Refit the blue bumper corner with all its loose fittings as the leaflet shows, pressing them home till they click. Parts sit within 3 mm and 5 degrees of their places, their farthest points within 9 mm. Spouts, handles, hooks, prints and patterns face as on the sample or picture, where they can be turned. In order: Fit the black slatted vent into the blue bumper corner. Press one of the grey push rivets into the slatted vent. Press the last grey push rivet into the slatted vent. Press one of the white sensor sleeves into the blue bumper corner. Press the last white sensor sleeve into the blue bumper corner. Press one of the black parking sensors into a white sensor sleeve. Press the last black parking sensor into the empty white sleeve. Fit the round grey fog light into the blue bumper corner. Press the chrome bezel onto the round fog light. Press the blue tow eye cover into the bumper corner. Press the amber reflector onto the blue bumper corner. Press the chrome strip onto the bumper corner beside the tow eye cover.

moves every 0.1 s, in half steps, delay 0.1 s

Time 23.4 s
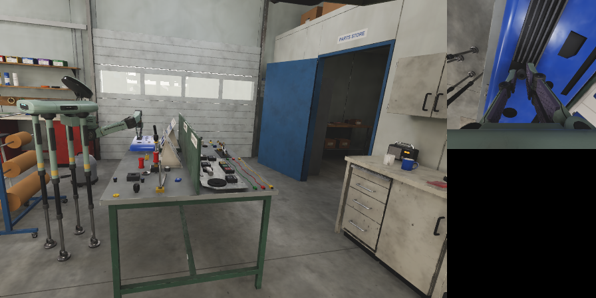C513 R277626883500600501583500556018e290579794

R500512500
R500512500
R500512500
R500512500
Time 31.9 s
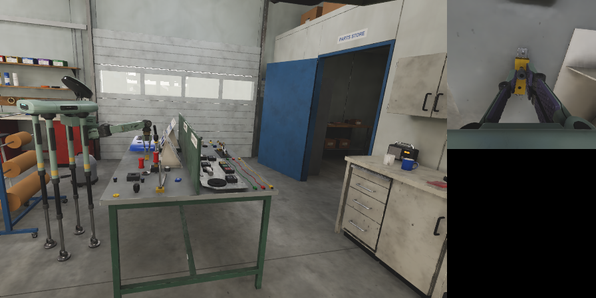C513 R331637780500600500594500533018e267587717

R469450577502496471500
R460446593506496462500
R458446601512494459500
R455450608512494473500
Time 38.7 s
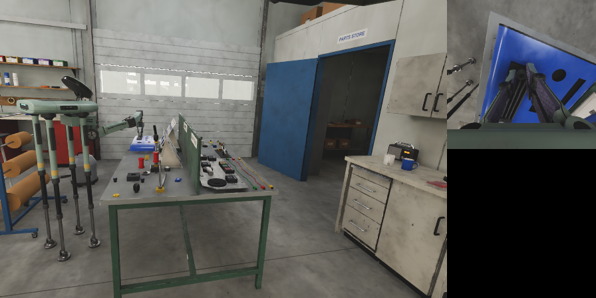C513 R267630922500600501582499557018e275583832

hold
hold
hold
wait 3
R500492500
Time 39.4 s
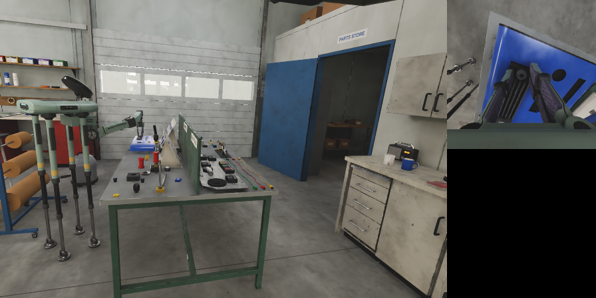C513 R267630922500600501582499557031e275583832

R501478497
R498462485502504499500
R498454464507510496500
R498448446518514492500
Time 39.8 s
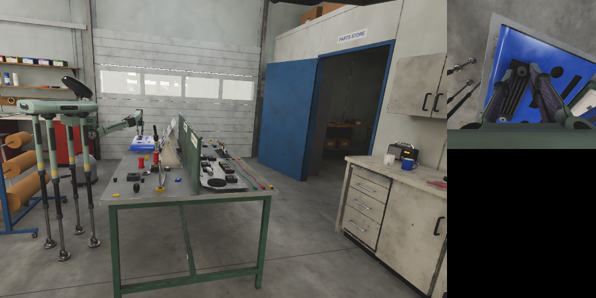C513 R267626920501600501583499556031e275581831

R497442437533520489500
R496438427537524488500e546474378
R494436419534528490500e540492386
R493434414526532497500e526488399
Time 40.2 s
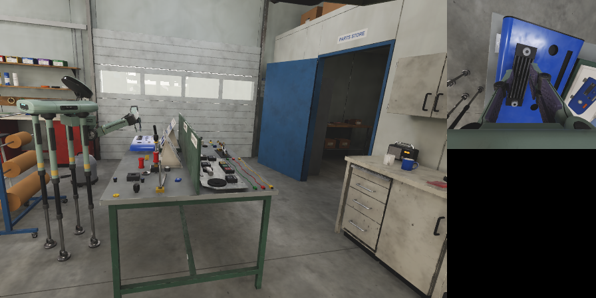C513 R266614908510597521589482542031e284574810

R492434413514534504500e508474415
R492436408504532507500e499468428
R490440407498530508500
R491446414496524509500
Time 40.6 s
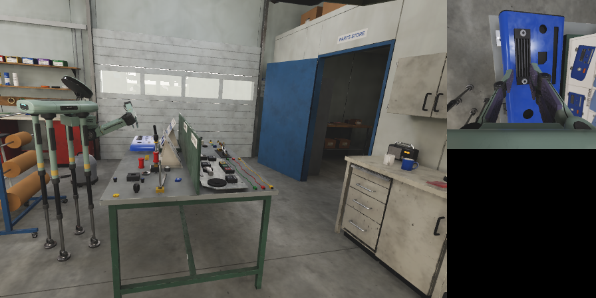C513 R265600889516594530596478518031e287569790

R491458430497518506500
R493472451497512504500
R496488477
hold
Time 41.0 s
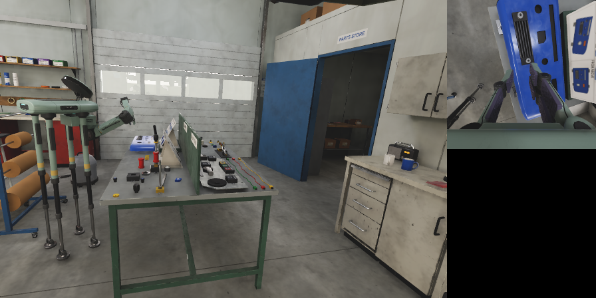C513 R263591874517595527598481504031e286565779

hold
R501500502500500500500
B500499498
B499497493
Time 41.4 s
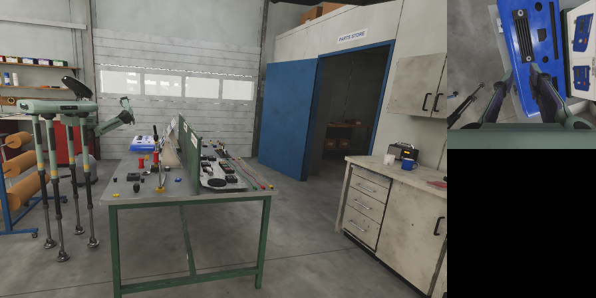C513 R262591873516595526598482504031e285565779

R502500499 B497493486
B496489477
B494485470
B493481462
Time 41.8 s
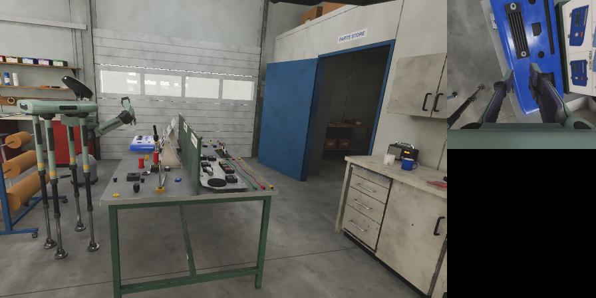C513 R269591868518595526598482500031e289565773

B491478455
B490475449
B489472443
B488470437
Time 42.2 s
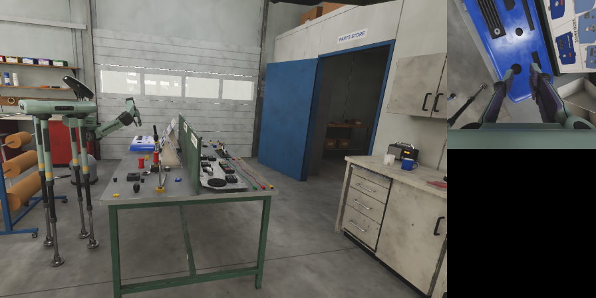C513 R291591846521595523598482488031e298565749

B486468432
B485466429
B484464425
B484462421
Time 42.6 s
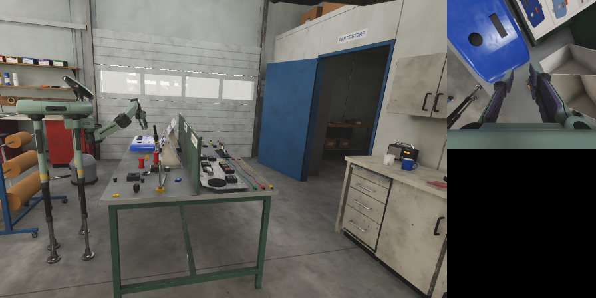C513 R318591808525595519593482469031e306565712

B483461418
B482460416
B482460415
B483461418
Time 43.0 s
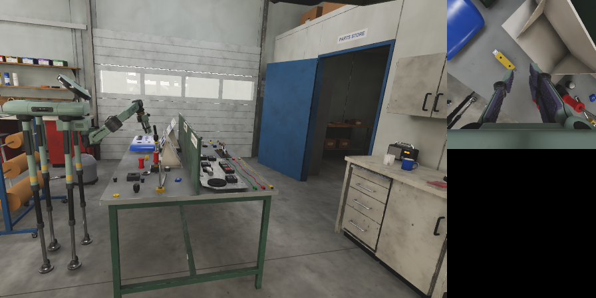C513 R340591756528595513583482448031e305565665

B483461418
B483462421
B483462421
B485464424
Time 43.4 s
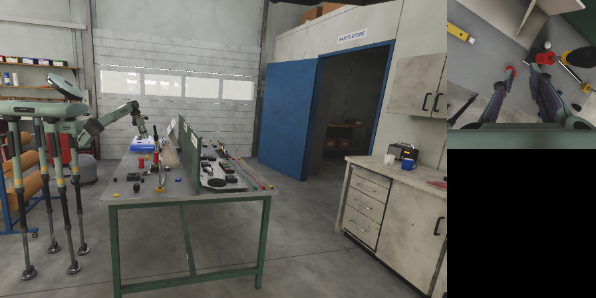C513 R349591699531595505568482429031e294565620

B486466428
B487468433
B487471439
B488473443
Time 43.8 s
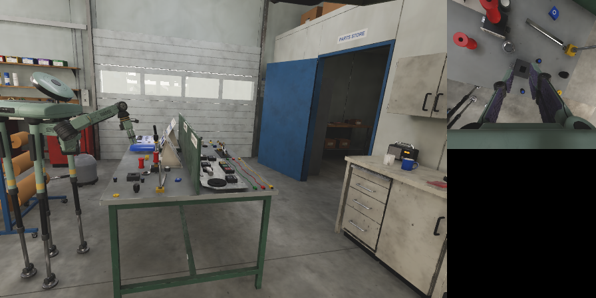C513 R345591649531595499552482416031e275565583

B490476449
B492478456
B494482464
B495486471
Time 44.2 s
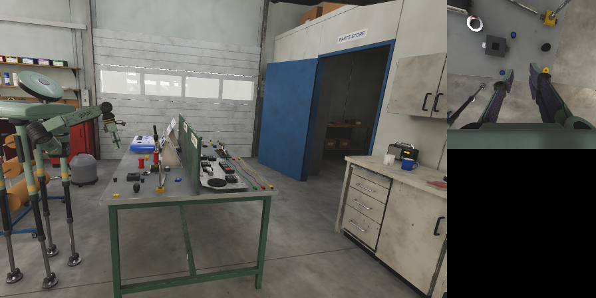C513 R336591614531595494538482409031e256565559

B496490478
B497493486
hold
B501498499
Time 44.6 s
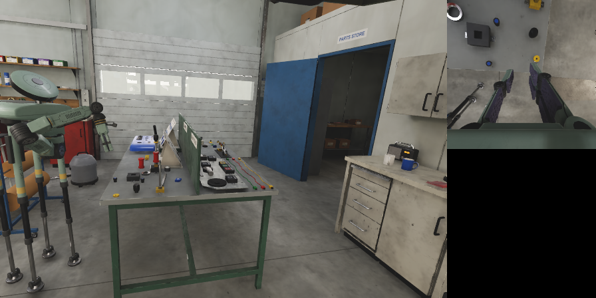C513 R330591599530595492532482407031e247565550

B503497501
B506493501
B508490501
B511487501
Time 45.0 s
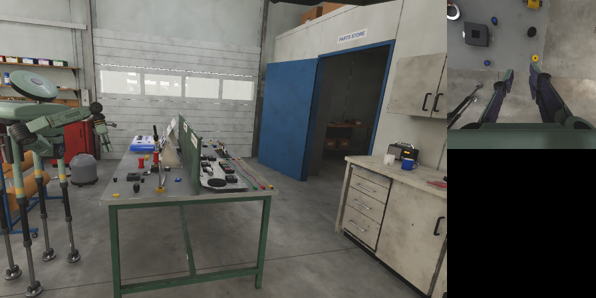C513 R331590597530595492532482407031e247565548

B513484501
B515481501
B517479502
B520476502
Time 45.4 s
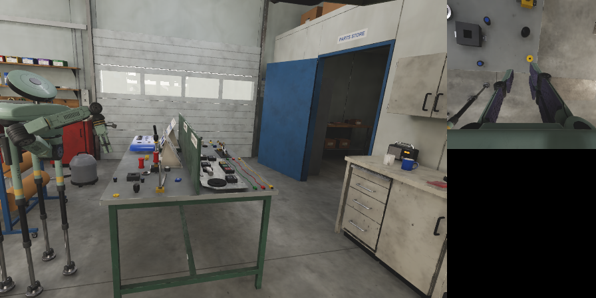C513 R334591589530595492532482407031e250565540

B522474503
B524471503
B526469503
B528467503
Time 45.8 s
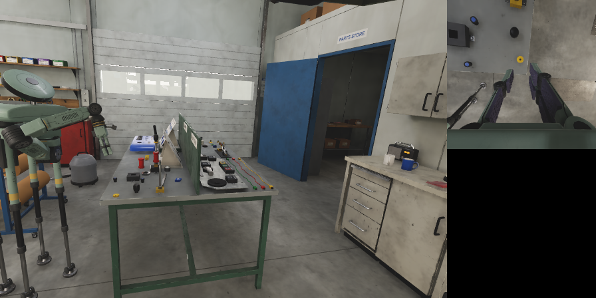C513 R340591577530595492533482407031e256565528

B530464503
B531462503
B532461504
B534459504
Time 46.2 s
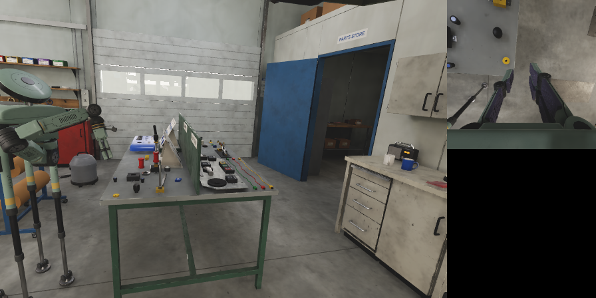C513 R347591561530595492534482408031e264565511

B536458504
B537457504
B537456505
B537455505
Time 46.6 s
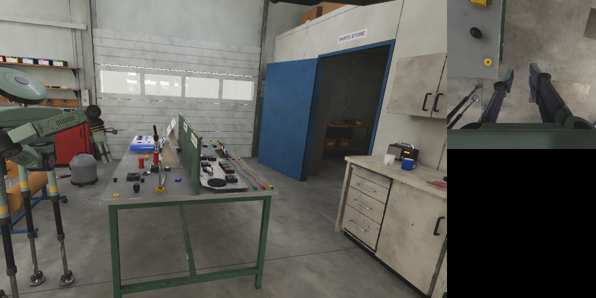C513 R356591542530595493535482408031e274565490

B538454504
B540453504
B540453504
B539453505
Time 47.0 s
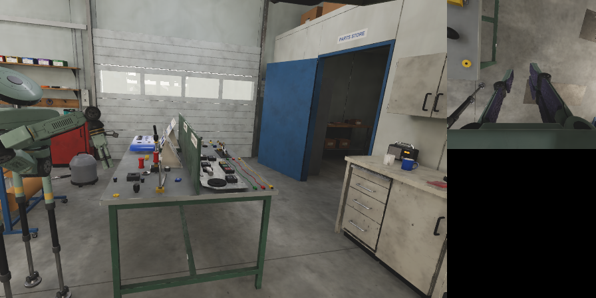C513 R367590521531595493536482409031e286565468

B539453505
B539453505
B538454504
B537456504
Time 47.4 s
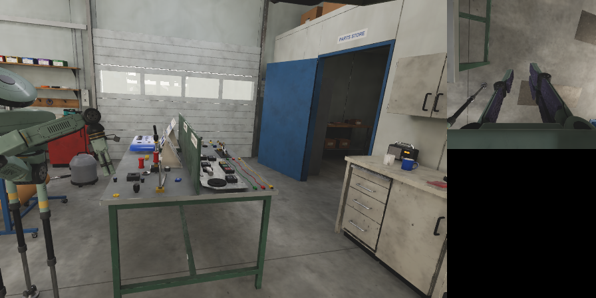C513 R378591499531595494537482409031e297565445

B537456504
B537456504
B535458504
B534460504
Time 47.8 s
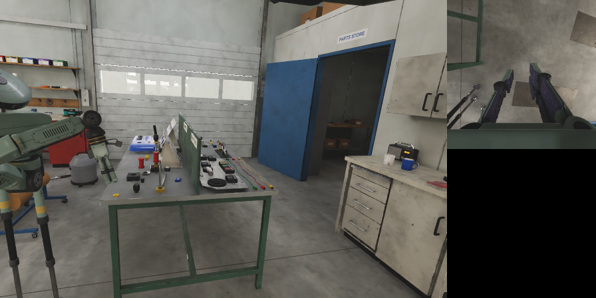C513 R389591478531595494538482409031e309565424

B533461504
B531462503
B529464503
B528466503
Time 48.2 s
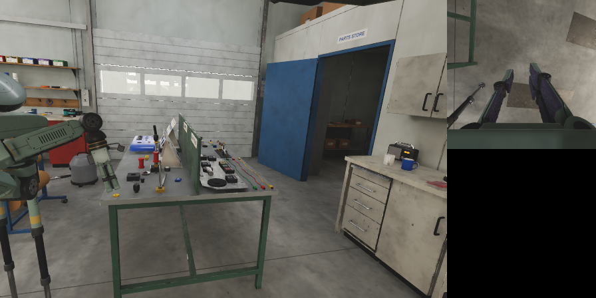C513 R399591461531595494539482410031e319565405

B527468503
B525471503
B522474503
B519477503
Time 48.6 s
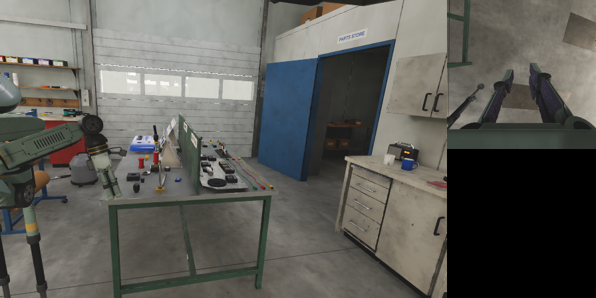C513 R407591446531595495540482410031e328565390

B517479502
B515481501
B513484501
B511487501
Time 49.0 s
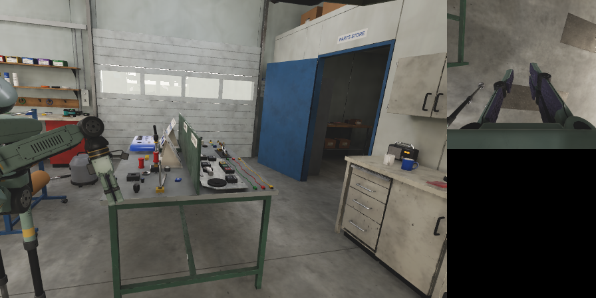C513 R412591436531595495541482411031e333565380

B509490501
B506493501
B503496501
hold
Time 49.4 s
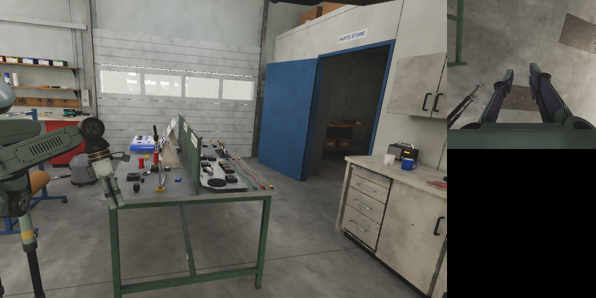C513 R415591431531595495541482411031e336565375

B503500501
B507499503
B511498505
B515497506
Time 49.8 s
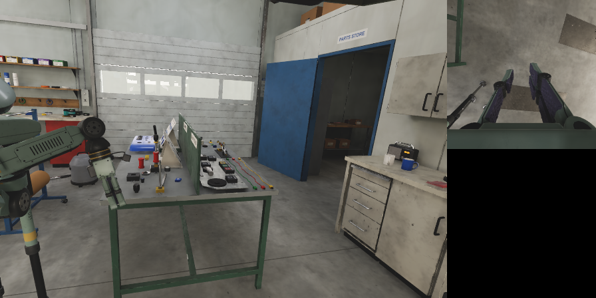C513 R416590432531595495541482411031e338565374

B519497508
B523496510
B528496511
B531495512
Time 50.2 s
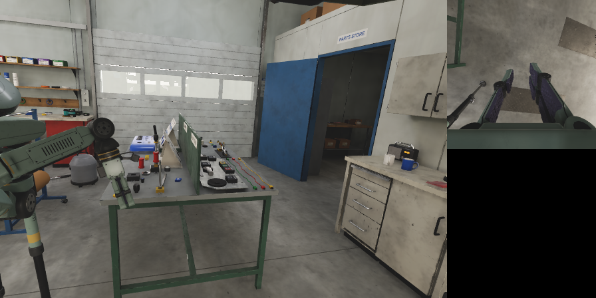C513 R424590433531595496544482412031e347565373

B535494515
B538494516
B541494517
B546493519
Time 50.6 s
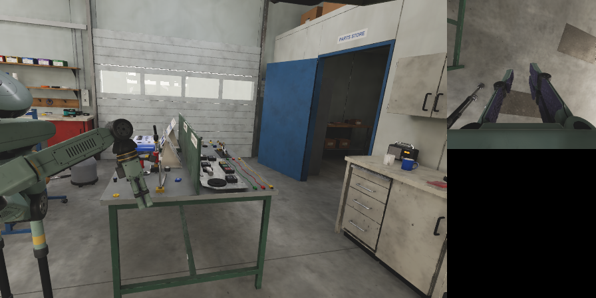C513 R438591434531595497547482414031e364565372

B549492521
B551492522
B555492523
B557492524
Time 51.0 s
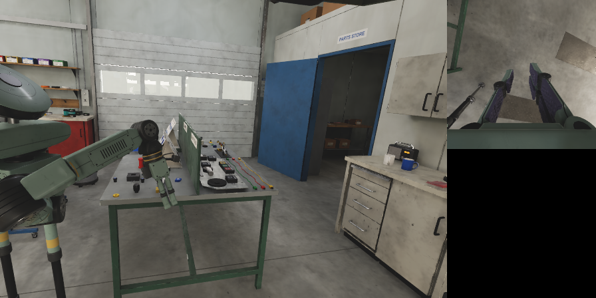C513 R459590438531595499552482417031e389565372

B560491525
B563490526
B564490527
B566490528
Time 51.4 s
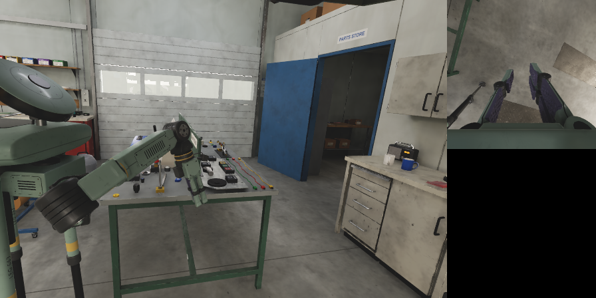C513 R484590444531595501558482421031e419565373

B568490529
B572490530
B574490530
B574490531
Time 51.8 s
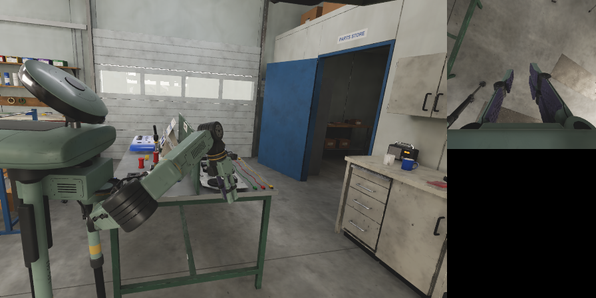C513 R512590454531595504565482426031e453565377

B575489532
B576489532
B577489532
B578489532
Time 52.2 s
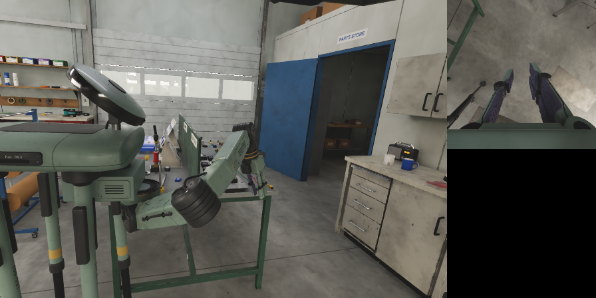C513 R542591467531595507571482432031e490565385

B578489533
B578489533
B578489533
B577489532
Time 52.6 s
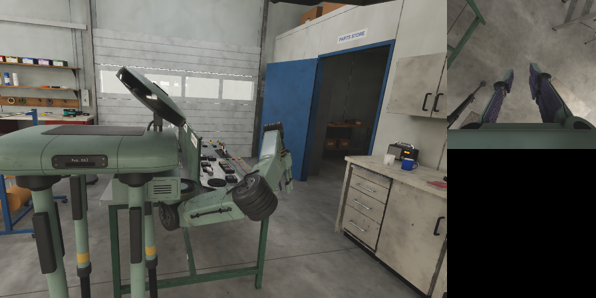C513 R571591484530595510578482439031e528565397

B576489532
B574489531
B574489531
B573489530
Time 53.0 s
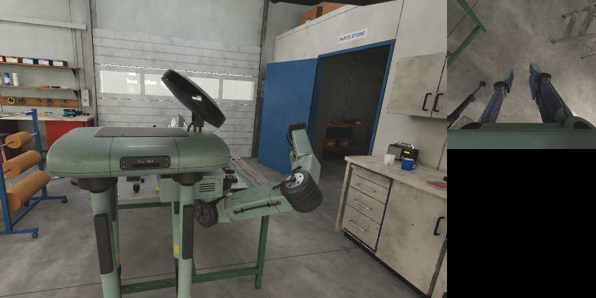C513 R598590503529595512583482447031e563565412

B572490530
B568490529
B567490528
B564491527
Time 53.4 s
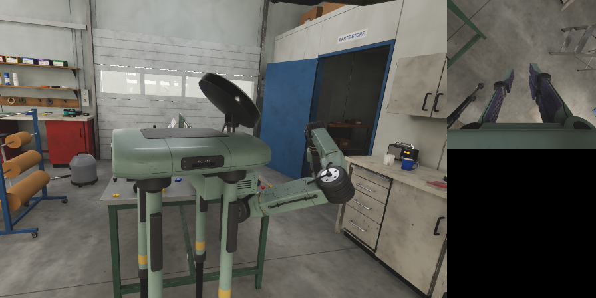C513 R622590523528595515587482455031e595565430

B564491527
B561491526
B557491524
B555491523
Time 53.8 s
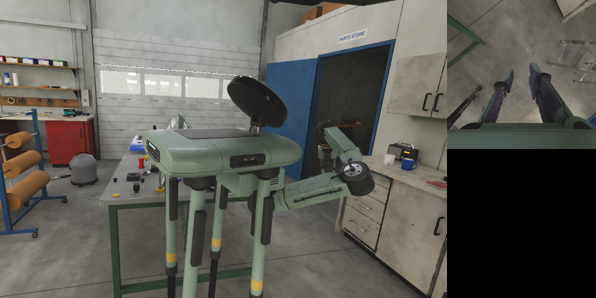C513 R642591542526595517591482462031e622565447

B552492521
B548493520
B546493519
B541494517
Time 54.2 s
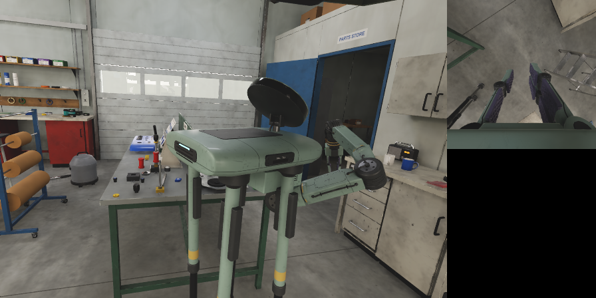C513 R657590559525595519593482468031e644565464

B539494516
B535494515
B531495514
B527496511
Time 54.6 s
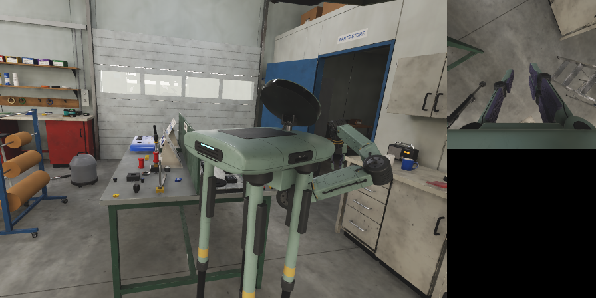C513 R667591573524595520594482472031e659565476

B523496510
B519496508
B515497506
B512498505
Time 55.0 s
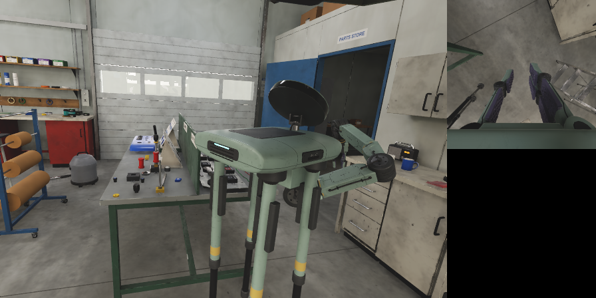C513 R673591581523595520595482475031e667565485

B507499503
B503500502
B504498503
B510494508
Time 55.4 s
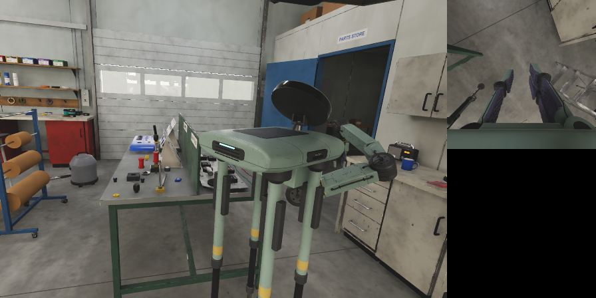C513 R675591584523595521595482476031e670565488

B518489514
B526485521
B533481528
B539477533
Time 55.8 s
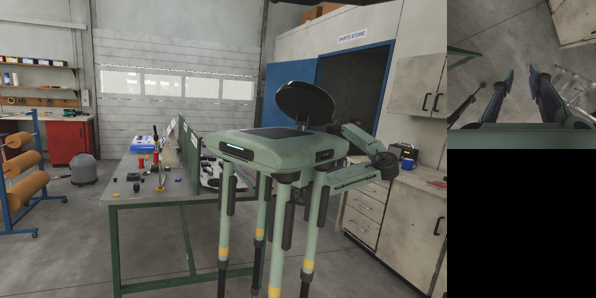C513 R679590590523595522596482480031e678565493

B545473538
B550471542
B556469546
B559467548
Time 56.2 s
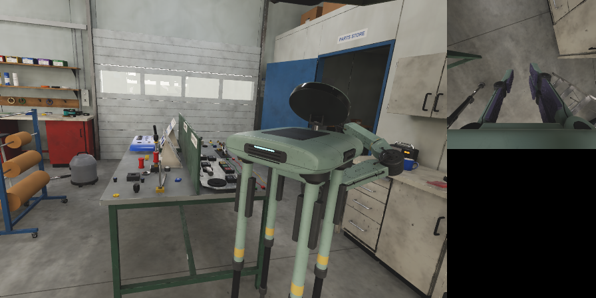C513 R686590606520595524598482490031e696565510

B561465551
B562465552
B562466551
B562466552
